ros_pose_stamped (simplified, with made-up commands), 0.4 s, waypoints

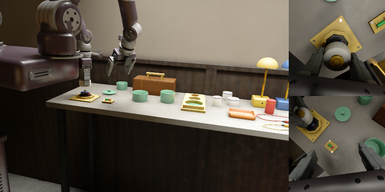R 468 -132 159, 26 47 -84, 88 -48 0, 94. L 447 53 88, 0 0 -100, -57 -82 0, 58. Base. Camera -498 -764 379, 86 43 -28, 46 -89 4
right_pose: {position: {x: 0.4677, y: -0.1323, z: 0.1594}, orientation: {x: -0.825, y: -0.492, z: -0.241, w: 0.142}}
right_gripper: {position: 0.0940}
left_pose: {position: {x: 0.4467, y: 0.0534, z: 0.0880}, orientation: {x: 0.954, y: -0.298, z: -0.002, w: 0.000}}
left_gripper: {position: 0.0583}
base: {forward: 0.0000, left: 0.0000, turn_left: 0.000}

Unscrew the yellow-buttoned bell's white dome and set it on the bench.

right_pose: {position: {x: 0.4652, y: -0.1054, z: 0.1506}, orientation: {x: -0.800, y: -0.533, z: -0.231, w: 0.150}}
right_gripper: {position: 0.0540}
left_pose: {position: {x: 0.5060, y: 0.0900, z: 0.0714}, orientation: {x: 0.964, y: -0.267, z: -0.003, w: -0.001}}
left_gripper: {position: 0.0484}
base: {forward: 0.0000, left: 0.0002, turn_left: 0.000}
